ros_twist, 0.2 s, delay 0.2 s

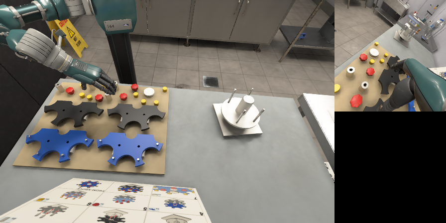R 493 -94 140, -5 7 -100, 25 97 5, 96, tips 15 -12 123, 21 106 124, 4 106 125, -13 107 122, -28 104 102. Base. Camera 991 37 611, -56 17 -81, 24 97 4

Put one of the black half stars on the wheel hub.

twist: {linear: {x: 0.041, y: -0.123, z: -0.117}, angular: {x: 0.04, y: 0.11, z: 1.41}}
gripper: {position: 0.096}
thumb: {thumb_x: 0.000, thumb_y: 0.000, thumb_z: 0.000}
index: {index_x: 0.000, index_y: 0.000, index_z: 0.000}
middle: {middle_x: 0.000, middle_y: 0.000, middle_z: 0.000}
ring: {ring_x: 0.000, ring_y: 0.000, ring_z: 0.000}
little: {little_x: 0.000, little_y: 0.000, little_z: 0.000}
cmd_vel: {linear: {x: 0.000, y: 0.000}, angular: {z: 0.00}}
